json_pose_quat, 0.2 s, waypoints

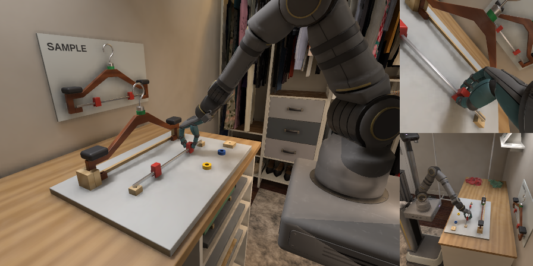R 511 -38 893, 0 1 -100, 100 3 0, 17, tips 12 23 104, 18 52 105, 2 53 105. Base. Camera 163 520 1166, 45 -83 -33, -88 -48 0
{"arm": {"position": [0.511, -0.038, 0.893], "rotation": [0.001, -0.697, -0.717, -0.004], "gripper": 0.017, "thumb": [0.012, 0.023, 0.104], "index": [0.018, 0.052, 0.105], "middle": [0.002, 0.053, 0.105]}, "base": [0.000, 0.000, 0.000]}

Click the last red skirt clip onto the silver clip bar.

{"arm": {"position": [0.511, -0.037, 0.892], "gripper": 0.030, "thumb": [0.012, 0.016, 0.104], "index": [0.018, 0.062, 0.105], "middle": [0.002, 0.062, 0.105]}}
